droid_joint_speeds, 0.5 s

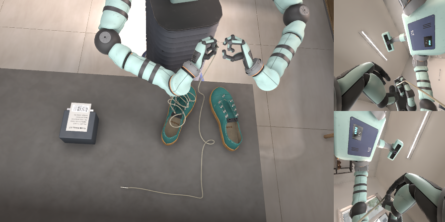R joints 64 45 -63 86 -17 89 18, 411 -7 266, -24 96 -13, -49 0 87, 0, tips 15 32 90, 16 43 92, 6 37 56. L joints 74 36 -67 68 -24 109 15, 437 -4 284, -40 -91 -13, 49 -9 -87, 7, tips 15 -25 90, 15 -54 92, 5 -36 62. Torso joints 249. Base. Camera 917 -356 1014, -36 14 -92, 23 97 6

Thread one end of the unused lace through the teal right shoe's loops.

[0.00, 0.00, 0.00, 0.00, 0.00, 0.00, 0.00, 1.00, 0.000, 0.000, 0.000, 0.000, 0.000, 0.000, 0.000, 0.000, 0.000, 0.00, 0.00, 0.00, -0.01, 0.00, 0.01, 0.00, 0.91, 0.000, 0.000, 0.000, 0.000, 0.000, 0.000, 0.000, 0.000, 0.000, 0.000, 0.000, 0.000, 0.000]
